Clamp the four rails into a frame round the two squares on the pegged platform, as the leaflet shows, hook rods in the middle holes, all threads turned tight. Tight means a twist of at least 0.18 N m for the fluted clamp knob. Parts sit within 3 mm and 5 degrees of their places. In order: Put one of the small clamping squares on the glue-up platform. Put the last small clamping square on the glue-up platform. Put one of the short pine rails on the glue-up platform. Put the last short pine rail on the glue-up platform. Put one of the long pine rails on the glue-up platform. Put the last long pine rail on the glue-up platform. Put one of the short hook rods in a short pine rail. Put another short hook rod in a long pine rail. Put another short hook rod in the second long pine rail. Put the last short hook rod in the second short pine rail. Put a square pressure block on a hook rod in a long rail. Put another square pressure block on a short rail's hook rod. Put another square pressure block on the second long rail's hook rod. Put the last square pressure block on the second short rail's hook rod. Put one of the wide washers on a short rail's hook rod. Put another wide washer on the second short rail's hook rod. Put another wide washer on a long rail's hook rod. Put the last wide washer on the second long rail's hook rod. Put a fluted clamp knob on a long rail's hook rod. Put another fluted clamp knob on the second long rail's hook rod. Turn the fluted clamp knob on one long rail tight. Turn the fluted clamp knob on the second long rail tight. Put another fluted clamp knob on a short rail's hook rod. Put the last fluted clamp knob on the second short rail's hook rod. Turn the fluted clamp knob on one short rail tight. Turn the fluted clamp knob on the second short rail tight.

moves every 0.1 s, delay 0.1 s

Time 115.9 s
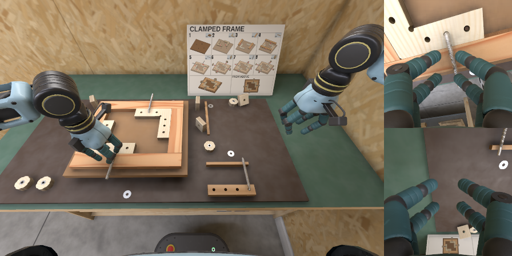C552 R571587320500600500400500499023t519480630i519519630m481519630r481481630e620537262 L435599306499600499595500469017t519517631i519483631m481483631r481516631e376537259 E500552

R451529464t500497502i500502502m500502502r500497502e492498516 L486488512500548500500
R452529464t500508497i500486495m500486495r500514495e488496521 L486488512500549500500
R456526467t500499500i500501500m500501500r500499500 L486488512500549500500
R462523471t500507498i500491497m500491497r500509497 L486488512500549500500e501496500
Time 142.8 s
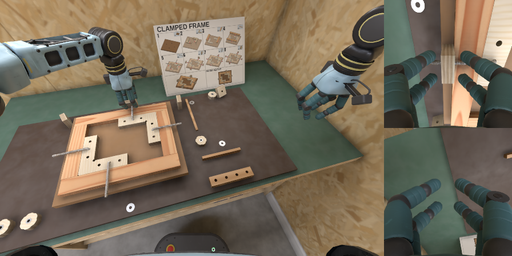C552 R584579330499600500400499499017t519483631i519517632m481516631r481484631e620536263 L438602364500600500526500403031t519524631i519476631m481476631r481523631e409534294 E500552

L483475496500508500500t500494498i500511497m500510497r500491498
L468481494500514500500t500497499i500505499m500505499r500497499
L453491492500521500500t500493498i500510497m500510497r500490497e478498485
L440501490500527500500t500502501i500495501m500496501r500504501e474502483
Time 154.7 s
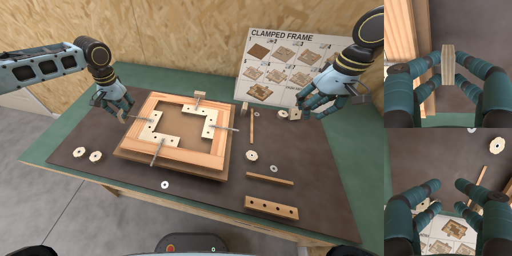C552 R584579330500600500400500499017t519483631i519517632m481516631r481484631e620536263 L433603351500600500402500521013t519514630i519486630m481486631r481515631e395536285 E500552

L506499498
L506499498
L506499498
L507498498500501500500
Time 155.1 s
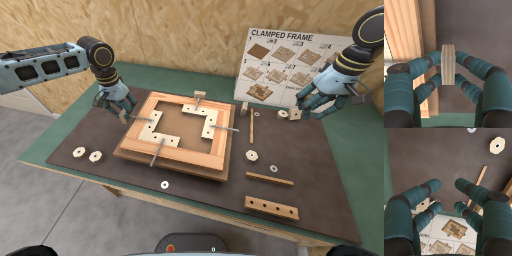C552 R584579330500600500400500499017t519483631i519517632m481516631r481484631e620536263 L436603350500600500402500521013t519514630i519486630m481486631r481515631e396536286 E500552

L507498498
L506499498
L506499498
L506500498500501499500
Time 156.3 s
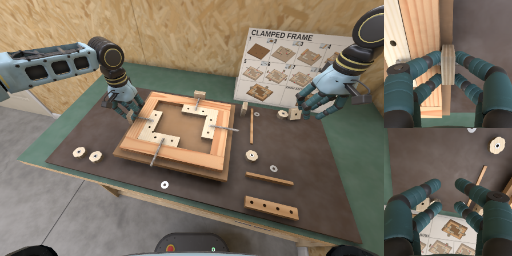C552 R584579330499600500400499499017t519483631i519517632m481516631r481484631e620536263 L443603349500600499403500523013t519514630i519486630m481486631r481515631e399535288 E500552

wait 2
Lt500493498i500513495m500514495r500485494
Lt500497499i500504498m500505498r500495498
Lt500501500i500499500m500499500r500501500
Lt500503500i500497500m500497500r500503500
Lt500504500i500496500m500496500r500504500
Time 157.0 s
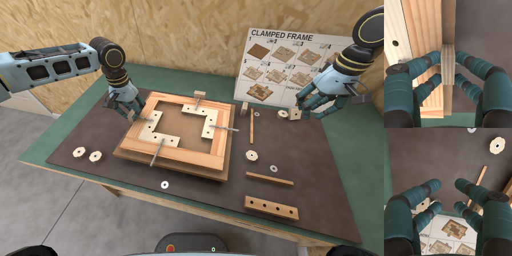C552 R584579330499600500400499499017t519483631i519517632m481516631r481484631e620536263 L443603349500600499403500523016t519516630i519484631m481484631r481516631e399535288 E500552

hold
Lt500502500m500496500r500503500
Lt500502500i500498500
Rt500495500i500505499m500505500r500495500 L500499499r500502500
R498500500500504500500 L500497499t500502500i500498500
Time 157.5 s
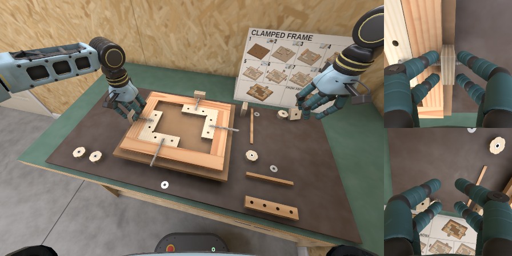C552 R584579330499600500400499499018t519483631i519517632m481516631r481483631e620536263 L443603349500600499403500523023t519520630i519480631m481480631r481520631e399535288 E500552

R497501503500509500500i500504500 L500494499m500499500
R494504507500518500500i500502500 L499487498
R491506510500527500500 L497479497
R488508514500536500500 L491471494500499500500
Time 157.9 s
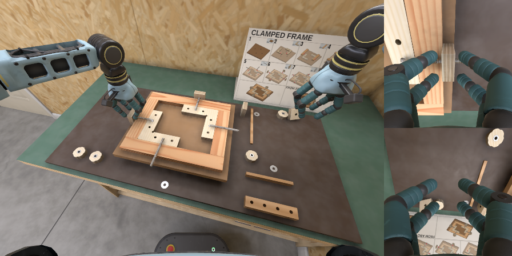C552 R583580332500600500401500513027t519478631i519521631m481521631r481479631e619536264 L443600349500600499403500523026t519521630i519479631m481479631r481521631e399535288 E500552

R487508517500542500500 L483467488500497500500e488488487
R486509518500546500500 L471468481500494500500e478487476
R485509518501547500500 L460471473500491500500
R485510517501547500500e487495518 L450475467500489500500
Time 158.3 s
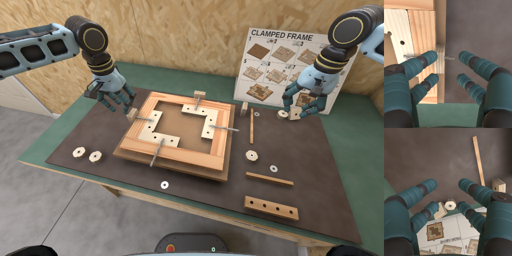C552 R578584338499600499420500560027t519478631i519521631m481521631r481479631e615535270 L436589345500600500402500519027t519521630i519479631m481479631r481521631e394531283 E500552

R485510518501547500500 L446478465500488500500
R486509518500547500500 L449481466499489500500t500500501
R486510519500547500500 L456484470499490500500
R487510519501547500500 L468488478499492500500
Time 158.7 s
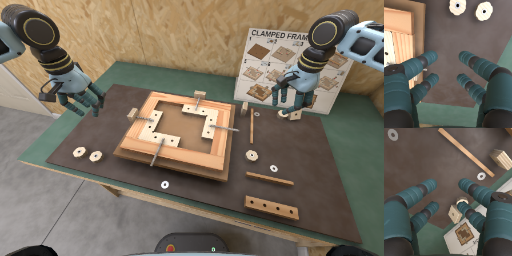C552 R573587345500600499466500594027t519478631i519521631m481521631r481479631e611534277 L419582333500600501400500505027t519521631i519479631m481479631r481521631e382532268 E500552

R487511519501547500500e483498518 L479492485
R487510518501546500500 L489496492499497501500
R487510518501546500500 L495498496
R486510518501547500500
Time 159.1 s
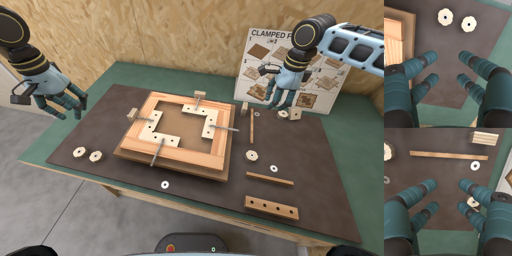C552 R568591352500600500523500597027t519478631i519522631m481521631r481479631e605534283 L412579328500600500400500499027t519521631i519479631m481479631r481521631e378534260 E500552

R486510518500547500500
R486510518500547500500e478501517
R486510518501547500500e477500517
R487510518501547499500
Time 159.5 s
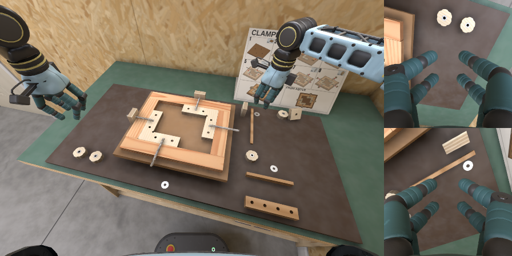C552 R563595359500600499573501569027t519478631i519522631m481521631r481479631e598535289 L411579328500600500400500499027t519521631i519479631m481479631r481521631e378534260 E500552

R487509518501547500500
R487510518501546500500
R486510518501546500500
R487509517501542500500
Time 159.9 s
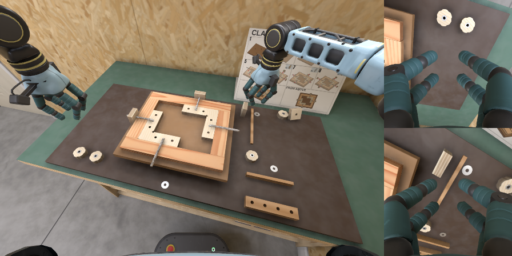C552 R558599366500600500598500518027t519478631i519521631m481521631r481479631e590536295 L411579328500600500400500499027t519521631i519479631m481479631r481521631e378534260 E500552

R489508514501537500500e475504512
R492505510501527500500e480503509
R496503506501518500500
R498501502500510500500
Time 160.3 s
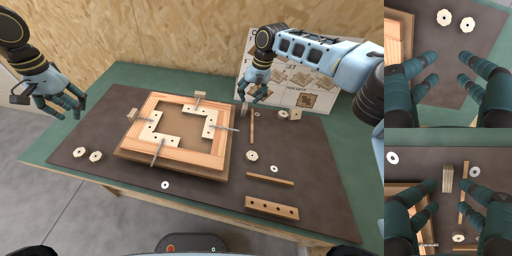C552 R555601371500600500598500479027t519478631i519521631m481521631r481479631e582538299 L411579328500600500400500499027t519521631i519479631m481479631r481521631e378534260 E500552

hold
hold
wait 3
R502500498
R503500498 L502499499
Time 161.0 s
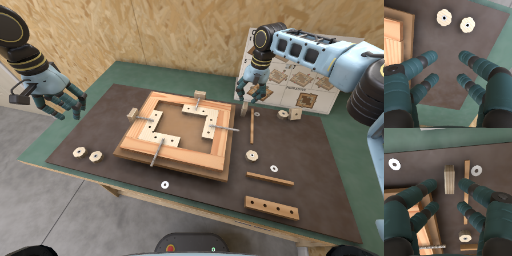C552 R554602371500600500595500470027t519478631i519521631m481521631r481479631e580538299 L411579328500600500400500499027t519521631i519479631m481479631r481521631e378534260 E500552

hold
hold
hold
hold
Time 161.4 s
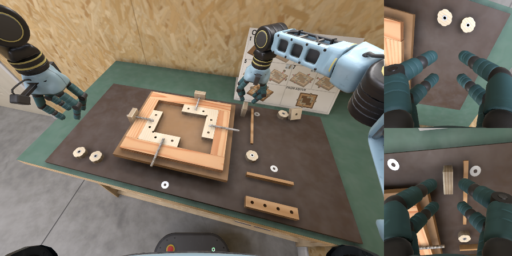C552 R554602371500600500595500470027t519478631i519521631m481521631r481479631e580538299 L412579328500600500400500499027t519521631i519479631m481479631r481521631e378534260 E500552

R501504498
R501509498
R500518498
R500524499501499500500
R500527499
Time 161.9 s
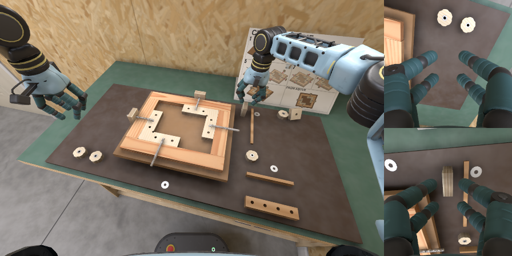C552 R555605371500600500595500470027t519478631i519521631m481521631r481479631e580540299 L412579328500600500400500499027t519521631i519479631m481479631r481521631e378534260 E500552

R500524498
R500517498
R500510498
R501505499
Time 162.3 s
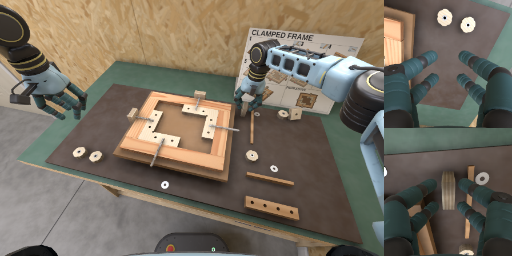C552 R554613371500600500596500471027t519478631i519521631m481521631r481479631e580544300 L412579328500600500400500499027t519521631i519479631m481479631r481521631e378534260 E500552

hold
hold
hold
Rt500505500i500495500m500495500r500505500
hold
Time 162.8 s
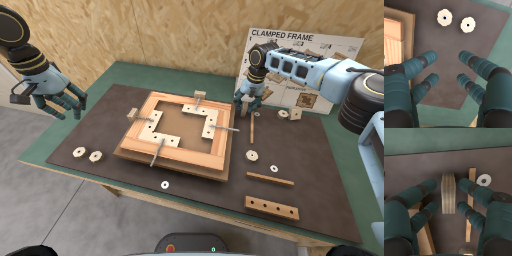C552 R554615371500600500596500471027t519478631i519521631m481521631r481479631e580545300 L412579328500600500400500499027t519521631i519479631m481479631r481521631e378534260 E500552

Ri500495500r500505500
Rt500505500i500495500m500495500r500505500
Rt500505500i500495500m500495500r500505500
Rt500503499i500495498m500495498r500505498
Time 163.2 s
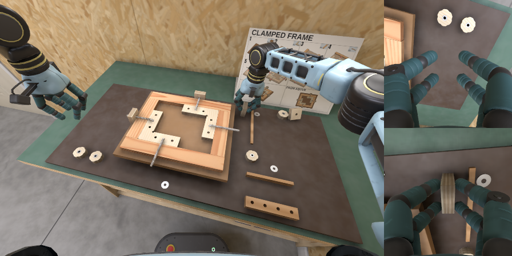C552 R554615371500600500596500471016t519484631i519516631m481516631r481484631e580545300 L412579328500600500400500499027t519521631i519479631m481479631r481521631e378534260 E500552

Rt500507497i500487495m500488495r500512495
Rt500511495i500481491m500481491r500519491
R500499498t500511495m500482492
R500497498
R501493498r500517492
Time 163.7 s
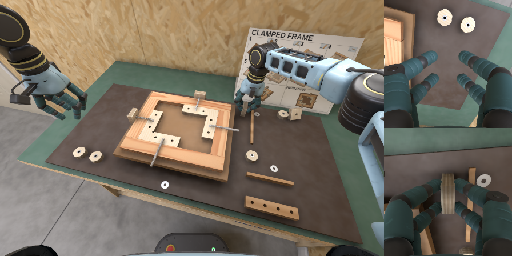C552 R554615371500600500596500471013t519486630i519514631m481514630r481486631e580544300 L412579328500600500400500499027t519521631i519479631m481479631r481521631e378534260 E500552

R501484498
R500474498
R497465496500498500500e499482499
R492460491500495500500
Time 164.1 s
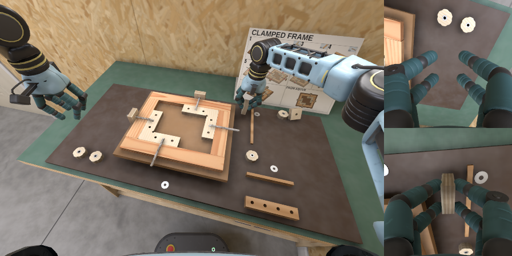C552 R554610371500600501596500471013t519486630i519514630m481515630r481486630e581542299 L412579328500600500400500499027t519521631i519479631m481479631r481521631e378534260 E500552

R481463481500489500500
R470470471499483500500
R458479461499477500500
R450486453499472500500
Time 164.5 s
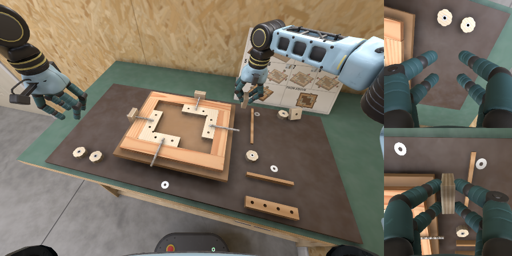C552 R548597366500600501598500482013t519486630i519514630m481515630r481486630e584534297 L412579328500600500400500499027t519521631i519479631m481479631r481521631e378534260 E500552

R445490449499469500500e500488497
R444492447499468500500e495488499
R444492447499468501500e489489502
R443493447499468501500e484491504
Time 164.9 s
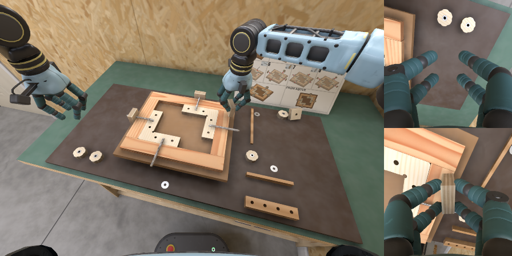C552 R530593349501600501598499518013t519486630i519514630m481515630r481486630e585530296 L412579328500600500400500499027t519521631i519479631m481479631r481521631e378534260 E500552

R443493448499468501500
R443493447499468501500
R444492447499468501500
R444492447499469501500
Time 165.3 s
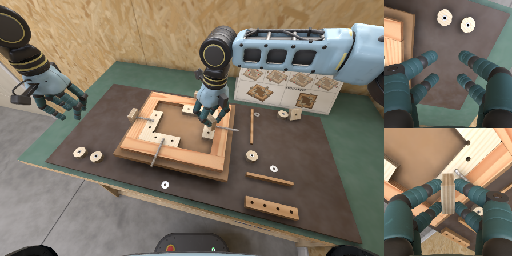C552 R510591331501600501584499554013t519486630i519514630m481515630r481486630e578527297 L412579328500600500400500499027t519521631i519479631m481479631r481521631e378534260 E500552

R443492447499468500500e459494506
R443493447499468500500e455494504
R444494448499469501500
R447496450499470501500
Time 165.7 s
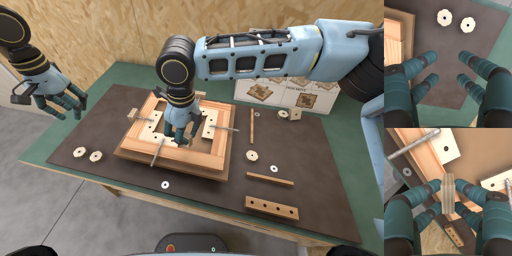C552 R493589315501600500562499579013t519486630i519514630m481515630r481486630e565524299 L412579328500600500400500499027t519521631i519479631m481479631r481521631e378534260 E500552

R455505457499475501500
R465515466499480501500
R478526478499487501500
R489532488500493501500
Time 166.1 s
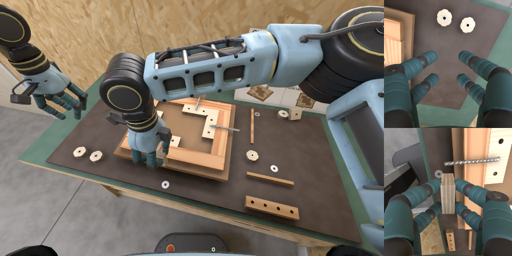C552 R474589298501600500529500596013t519486630i519514630m481515630r481486630e550525300 L412579328500600500400500499027t519521631i519479631m481479631r481521631e379534261 E500552

R496528494500497501500
R500520497e496506501
R501511498
hold
